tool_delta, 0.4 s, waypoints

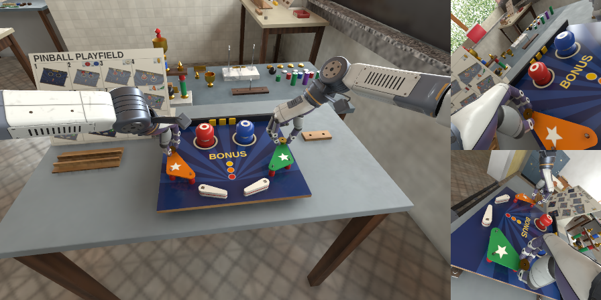R 172 439 503, 0 100 -3, -100 0 3, 17, tips 15 30 124, 24 61 125, 5 62 125, -10 41 57, -22 41 52. L -156 436 462, -1 100 0, -16 0 -99, 17, tips 15 -31 124, 24 -63 125, 6 -63 125, -10 -42 56, -22 -41 51. Base. Head -7 44. Camera 1331, 0 69 72, 100 0 0

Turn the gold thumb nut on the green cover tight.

R500499500499499571485t502519494i498491497m501490496r500501499l501499500 L501498500501501567485t502480494i498509497m500509496r500500500l500500500 B500500500 E499500
